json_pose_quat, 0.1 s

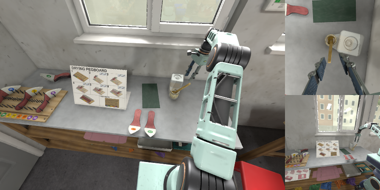R 677 -124 221, -2 16 -99, 94 34 3, 46. Base. Head 6 49. Camera -2 143 756, 66 7 -75, 10 -99 0
{"arm": {"position": [0.677, -0.124, 0.221], "rotation": [0.054, -0.574, -0.815, -0.058], "gripper": 0.046}, "base": [0.000, 0.000, 0.000], "head": [0.101, 0.852]}

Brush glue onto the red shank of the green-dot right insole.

{"arm": {"position": [0.673, -0.148, 0.205], "rotation": [0.055, -0.638, -0.767, -0.052]}, "head": [0.098, 0.850]}
